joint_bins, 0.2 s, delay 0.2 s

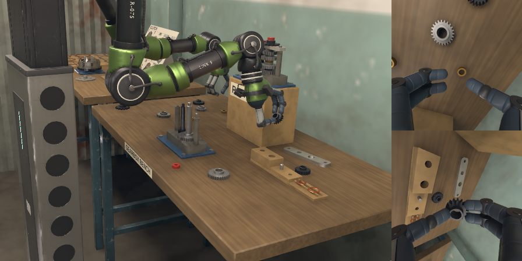R joints 13 -11 122 -15 -104 -30, 468 -329 157, 66 -7 -74, 72 34 61, 20, tips 0 -18 128, 12 19 131, -12 20 131. L joints -1 21 72 -9 -54 -167, 667 228 78, 1 0 -100, 98 18 1, 28, tips 0 23 129, 12 -22 131, -12 -22 131. Torso joints 761. Base. Camera -409 -1219 529, 53 79 -32, 84 -55 3

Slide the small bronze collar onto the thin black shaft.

129 128 127 128 128 127 12 128 128 127 128 128 128 128 128 128 127 128 127 127 128 129 57 128 128 128 128 128 128 128 128 128 128 119 150 119
